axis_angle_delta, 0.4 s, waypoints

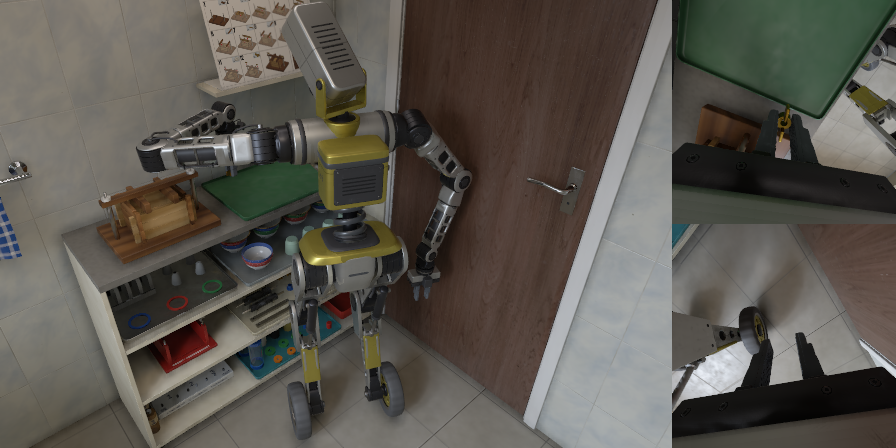R 81 -330 466, 0 0 -100, 0 -100 0, 30. L 327 302 962, 1 0 -100, -80 -60 0, 16. Base. Camera -1228 371 1743, 81 -23 -55, -27 -96 0

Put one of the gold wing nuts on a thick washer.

left position: -1.3 7.7 6.3; rotation: 0.02 0.01 1.00 16.9; gripper: 0.0
